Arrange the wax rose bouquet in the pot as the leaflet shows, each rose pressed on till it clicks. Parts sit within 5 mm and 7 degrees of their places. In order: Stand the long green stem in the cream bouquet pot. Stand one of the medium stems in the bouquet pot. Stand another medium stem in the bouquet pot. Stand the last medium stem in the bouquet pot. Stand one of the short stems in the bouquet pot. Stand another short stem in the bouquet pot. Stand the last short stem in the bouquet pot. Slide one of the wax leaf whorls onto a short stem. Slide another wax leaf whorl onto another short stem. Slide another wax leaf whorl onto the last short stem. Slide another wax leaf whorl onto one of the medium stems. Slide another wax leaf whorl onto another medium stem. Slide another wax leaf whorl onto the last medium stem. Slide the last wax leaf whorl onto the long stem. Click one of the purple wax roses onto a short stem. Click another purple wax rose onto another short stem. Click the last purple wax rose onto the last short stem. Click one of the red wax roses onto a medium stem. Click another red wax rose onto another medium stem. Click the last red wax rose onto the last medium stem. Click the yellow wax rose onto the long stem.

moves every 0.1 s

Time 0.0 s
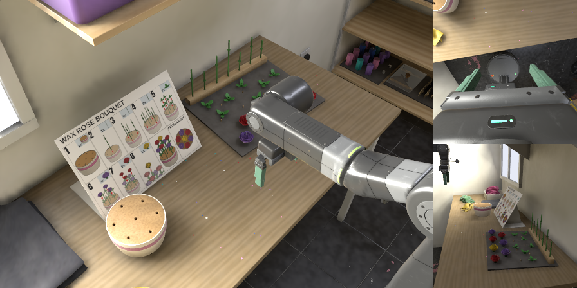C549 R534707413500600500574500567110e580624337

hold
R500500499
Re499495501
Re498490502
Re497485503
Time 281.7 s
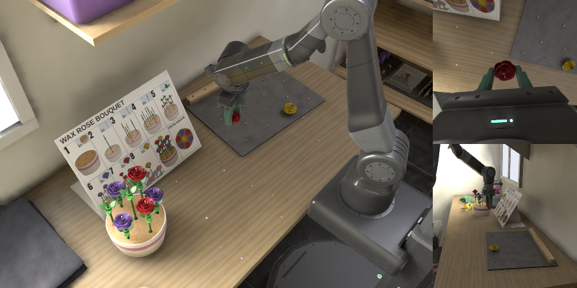C549 R510743491500600500550500587047e566621451

R460484463500498500500
R460484463
R461484464499499501500
R461483464499499501500
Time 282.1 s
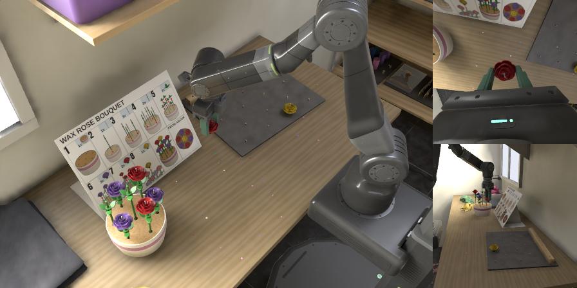C549 R491735474500600500548500588047e561623444

R461483464
R461484464500499500500
R461484464500498500500
R461484464
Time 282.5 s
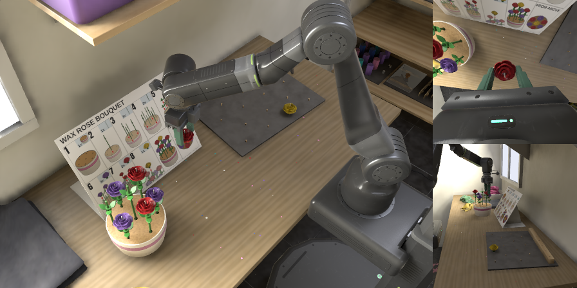C549 R475729460500600501547499588047e554626438

R461484464
R461484464499499501500
R461485464
R461486464500499500500
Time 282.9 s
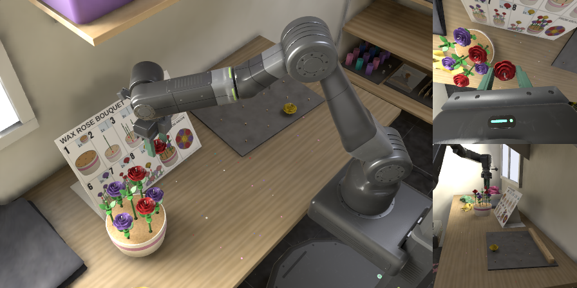C549 R456722442500600500545500589047e544632432

R461489463500499500500
R460492463
R460496463499499501500
R460500463
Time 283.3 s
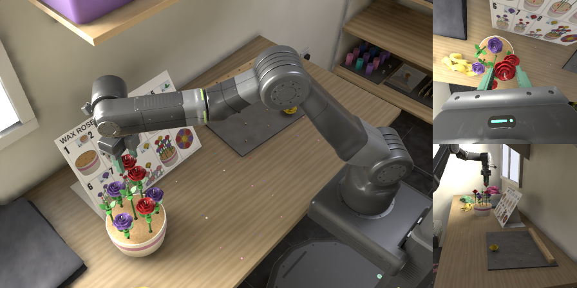C549 R440719428501600500544500590047e531644424

R462508464500499501500
R465515467
R473517475
R483514484
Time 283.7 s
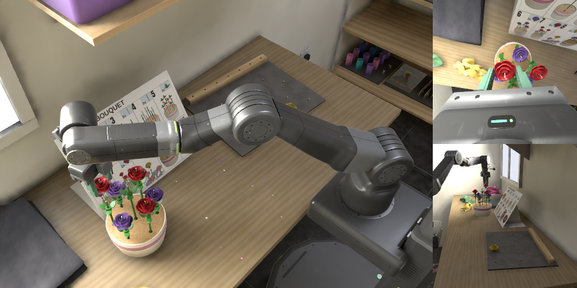C549 R425725414500600501543499590047e518662416

R493507492
hold
hold
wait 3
R502499501
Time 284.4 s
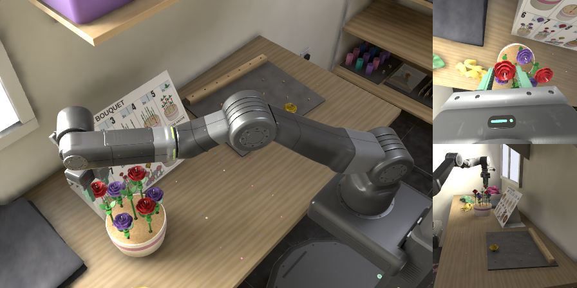C549 R422727412500600500544500590047e516666415

R503498502
hold
hold
hold
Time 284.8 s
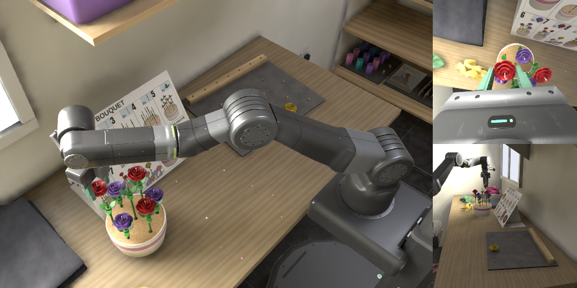C549 R423727413500600500544500590047e516665416

R506504498
R510509496
R509510496
R505509498
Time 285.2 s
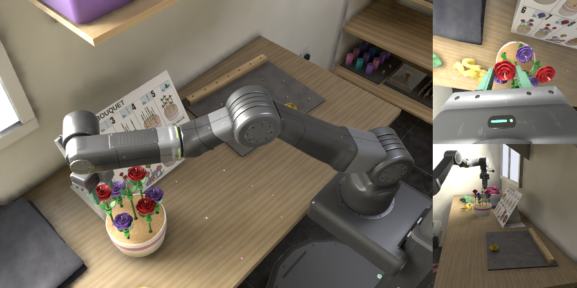C549 R425730411500600500544500590047e518662415

R502508500
R502507500
R502506500
R502505500
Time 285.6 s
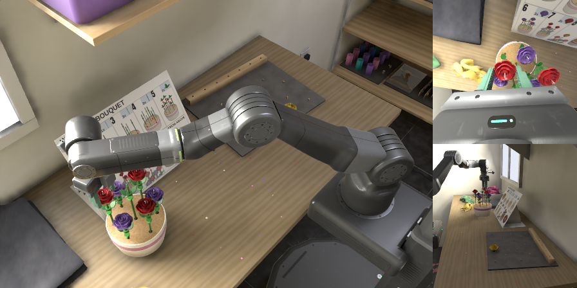C549 R425734411500600500544500590047e518662415

hold
hold
hold
R502503500
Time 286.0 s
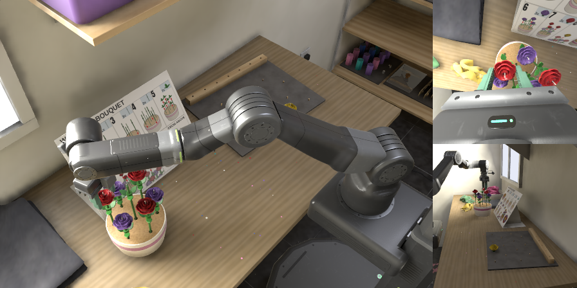C549 R425735411500600500544500590047e518663415

R502508500
R502510500
R501513499
hold
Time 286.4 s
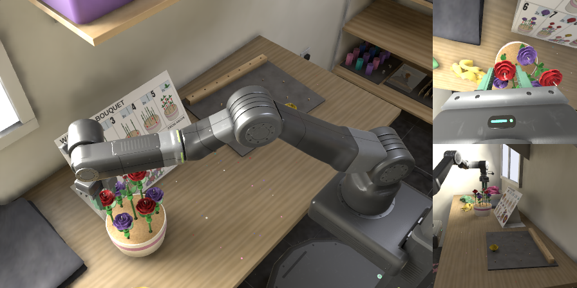C549 R426736411499600500544500590047e517663415

R501512500
hold
hold
R502502501
R502494501
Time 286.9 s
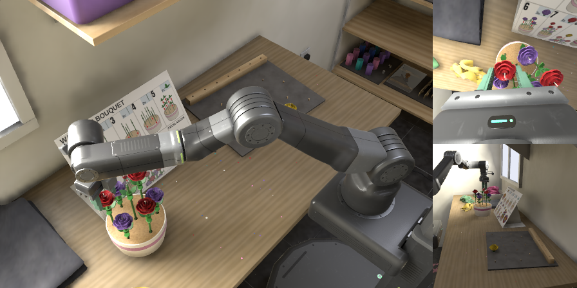C549 R425736411499600500544500590047e518663415

R502493501
hold
R502497500
hold
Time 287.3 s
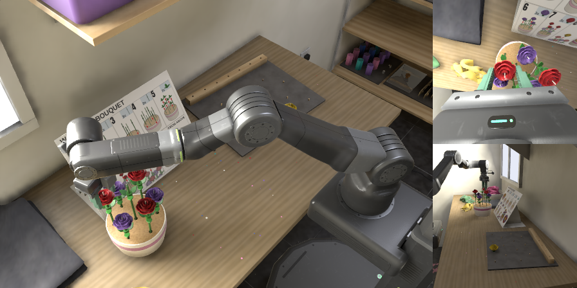C549 R425735411500600500544500590047e518662415

R502499500500500499509
R502502500
R502505500500500500510
R502504500500500500509
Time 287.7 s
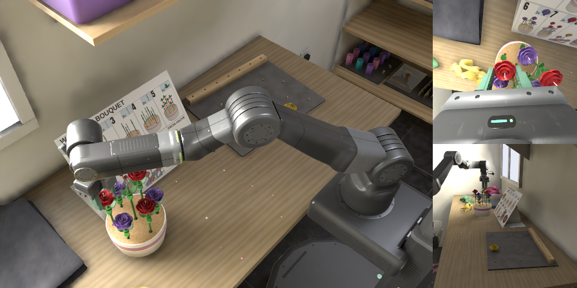C549 R425736411500600500544500590047e517663415

hold
hold
hold
hold
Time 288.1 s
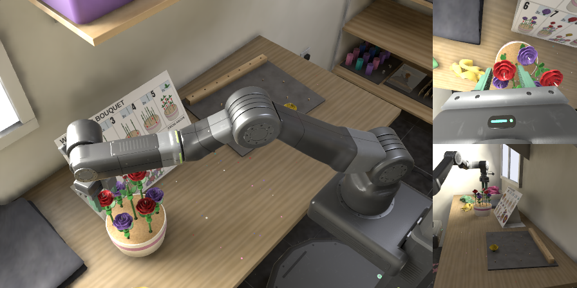C549 R426736411500600500544500590056e517663415

hold
hold
R501489500
R502479500500500500504
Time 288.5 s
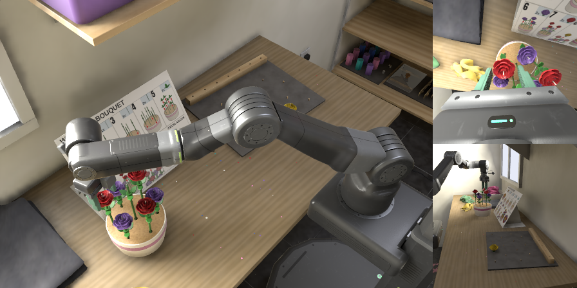C549 R425735411500600500544500590056e517663415

R503474501
R505475503
R512482510
R521489518500501500500
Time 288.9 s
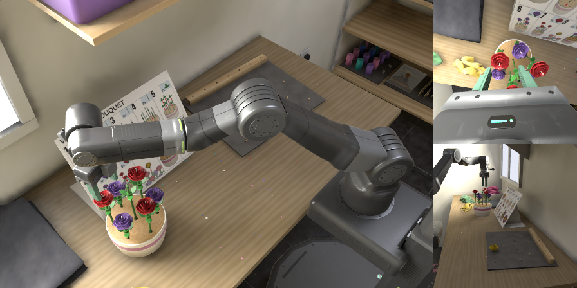C549 R429725414500600500544500590060e520658416

R530494527500502500500
R537496534500503500500
R541498538500503500500
R541499537500503500500
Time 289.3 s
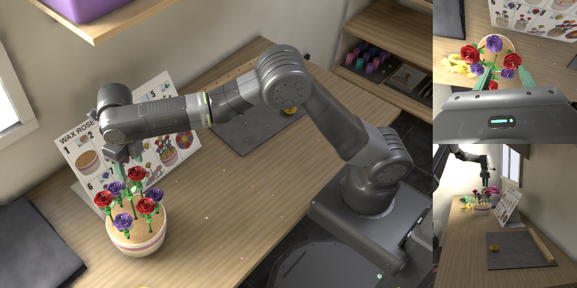C549 R444724429500600500547500588060e532643424

R541502537500503500500
R541505537501503500500
R540509537501503500500
R539512536
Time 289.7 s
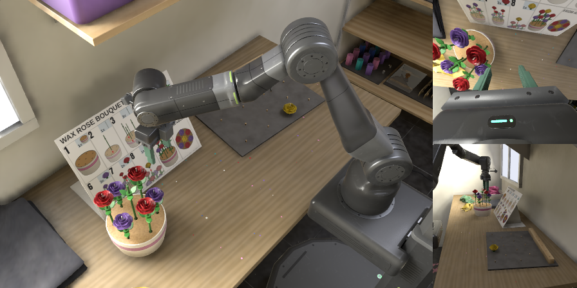C549 R461727445499600500551500586060e544632431

R539514536500503500500
R540515535500503500500
R540516535500503499500
R539516536500503499500
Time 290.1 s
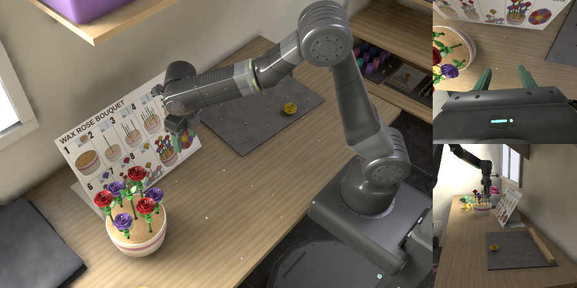C549 R477735460500600500555500584060e552627438

R538515536500504500500
R539515536501504500500
R540515535501503500500
R539516535500503500500
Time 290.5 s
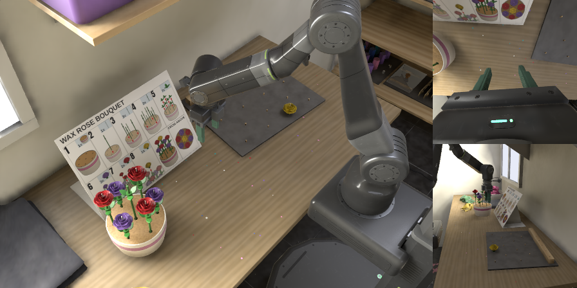C549 R491741473500600500558500581060e558624444

R539516536500503500500
R539516536501503500500
R539515535501503499500
R539515535500503499500
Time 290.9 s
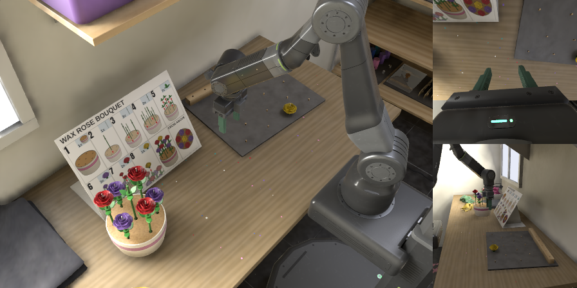C549 R510749491500600500562500578060e561623452

R539516536500503500500
R539516536501504500500
R538516535501504500500
R538516535501503500500
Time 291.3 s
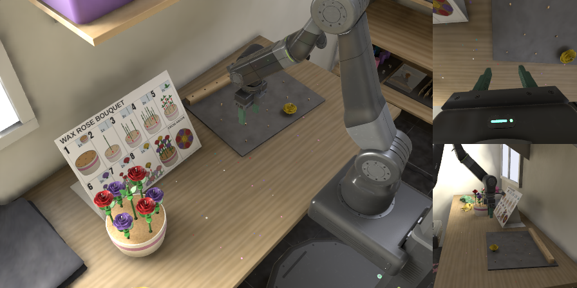C549 R526756506499600500567501575060e564624461

R539516535500503500500
R539516535500503499500
R538515536501503499500
R538516535501503500500
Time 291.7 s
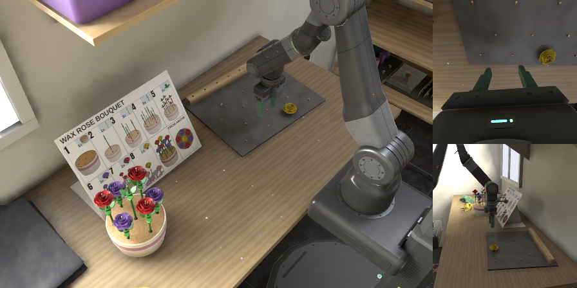C549 R542763522500600500570500572060e566628474

R538516535501503500500
R538516535501503500500
R537515535501504500500
R536514532500503499500
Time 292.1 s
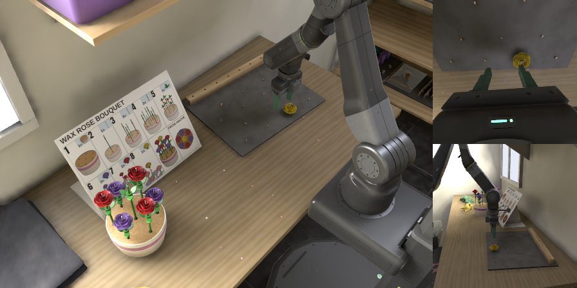C549 R558770537499600500573501568060e571633487

R528511526500502499500
R520508517
R510503508501501500500
hold
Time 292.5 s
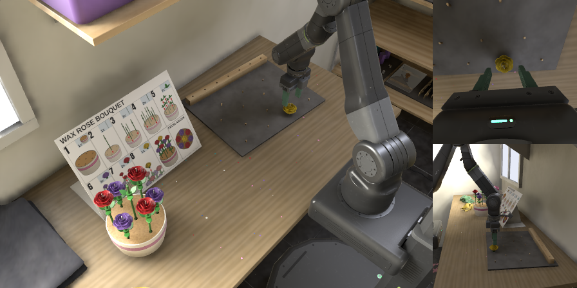C549 R565773544500600500574501567060e574636495

R500499499
hold
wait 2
R499500498
hold
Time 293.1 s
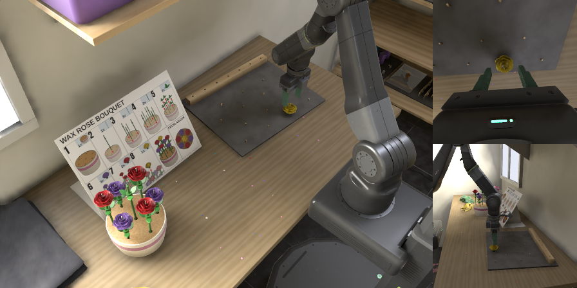C549 R565773544500600500575500567060e574636495

hold
hold
R501504497
R501510496
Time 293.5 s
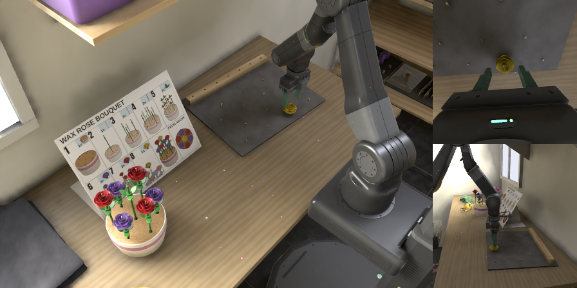C549 R565775543500600500575500567060e574636495

R500513497
R500512498
R501514499
R501515499
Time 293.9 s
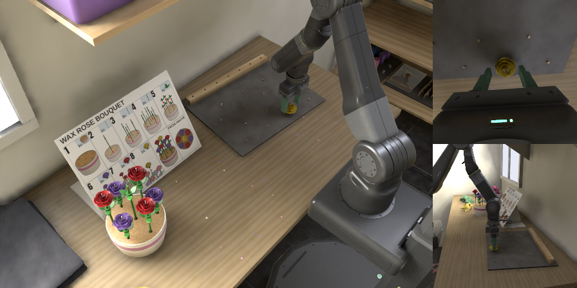C549 R565780543500600500574500567060e571640499

R500512499
R500507499
hold
R500500499
R500500499500500500482
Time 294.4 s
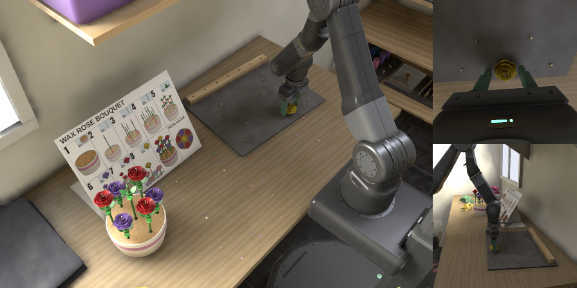C549 R565784543500600500575500567060e570643501

hold
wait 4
R501499499500500500493
hold
R500499499500500500504
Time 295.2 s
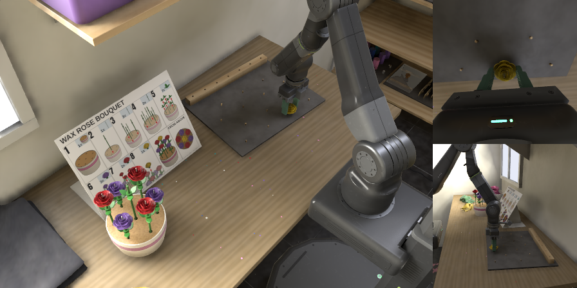C549 R565784543500600500574500567048e570643501

hold
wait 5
R500489499
R499480497
R492476490
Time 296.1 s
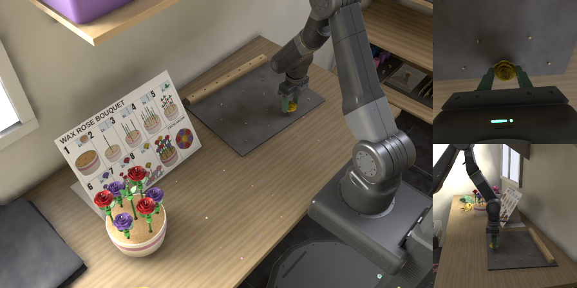C549 R565780543500600500575500567048e571640498

R484478483
R473479474
R467480467500499500500
R464480463500498500500
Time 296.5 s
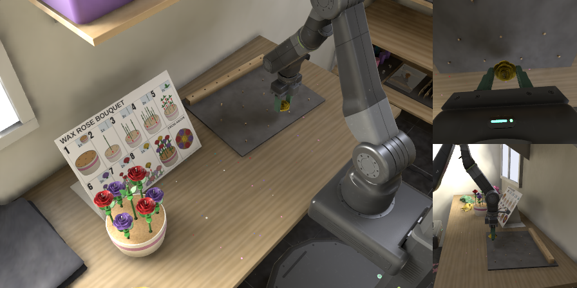C549 R557772534500600500574500567048e569633486

R463481462
R463481463
R463481463500499501500
R464480463500498501500
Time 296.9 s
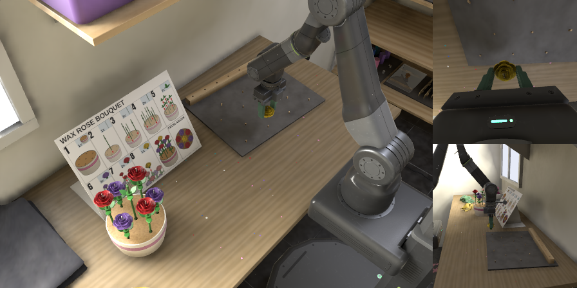C549 R539763517500600501573499568048e565627472

R464480463
R463481464499499500500
R463481464499499500500
R463481464499499500500
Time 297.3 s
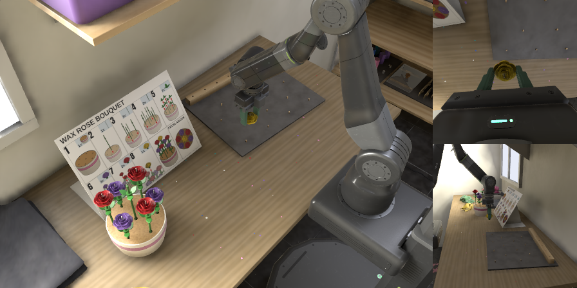C549 R523755501501600500572499570048e563624459

R463480464500498501500
R464481464
R464481464
R463481464499499500500
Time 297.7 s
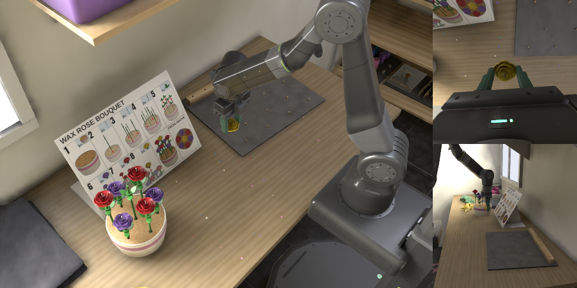C549 R507747486500600501570499571048e562623450

R463480464499498500500
R464481464
R465481464
R464481464500499501500
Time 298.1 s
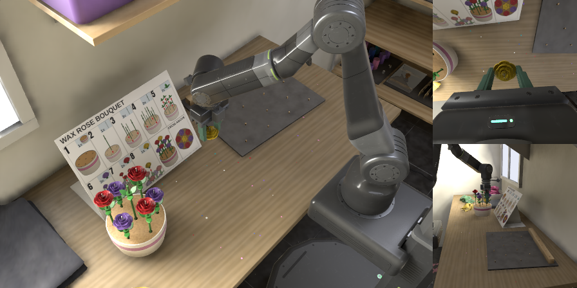C549 R491739470500600500569499572048e559623442

R464481464500498501500
R464481464499498500500
R464480465
R464481465500499500500
